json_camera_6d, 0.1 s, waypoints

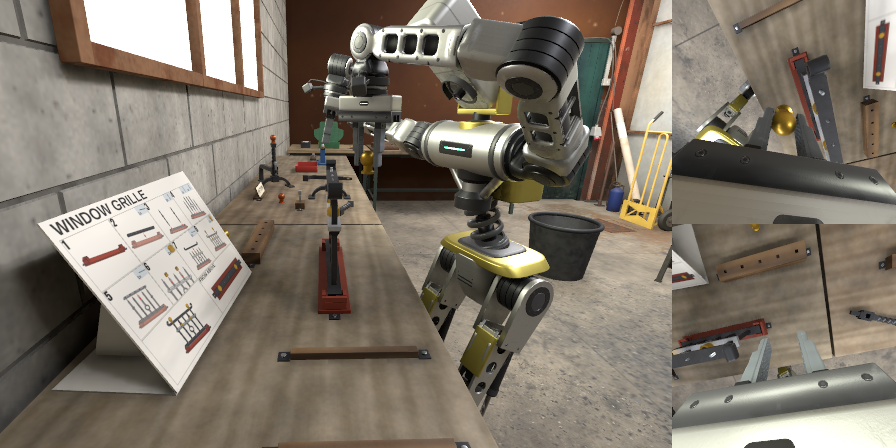R -31 -259 1104, -21 93 29, -4 -30 95, 38. L 63 -127 721, -1 95 30, -85 -16 50, 30. Base. Camera 408, 1 -95 -30
{"right": {"position": [-0.031, -0.259, 1.104], "rotation": [-0.977, -0.190, -0.098, -0.037, -0.302, 0.953], "gripper": 0.038}, "left": {"position": [0.063, -0.127, 0.721], "rotation": [-0.521, 0.255, -0.815, -0.854, -0.162, 0.495], "gripper": 0.030}, "base": [0.000, 0.000, 0.000]}

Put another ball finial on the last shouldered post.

{"right": {"position": [-0.031, -0.258, 1.103], "rotation": [-0.978, -0.187, -0.095, -0.035, -0.304, 0.952], "gripper": 0.038}, "left": {"position": [0.003, -0.146, 0.715], "rotation": [-0.589, 0.235, -0.773, -0.808, -0.185, 0.559], "gripper": 0.020}, "base": [0.000, 0.000, 0.000]}
